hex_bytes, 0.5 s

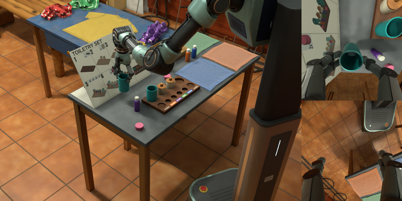R 730 913 1669, 0 100 0, -93 0 -38, 126, tips 0 -75 146, 12 74 147, -12 74 147. L -127 980 1496, 0 100 0, 74 0 -68, 46, tips 0 31 145, 12 -31 147, -12 -32 147. Base. Camera 1117, 0 60 80, 100 -1 0

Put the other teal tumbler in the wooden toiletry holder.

80080080080080080000080080080080080080080080080082D8FA62D800800800C06800800800800800800800800800800800800
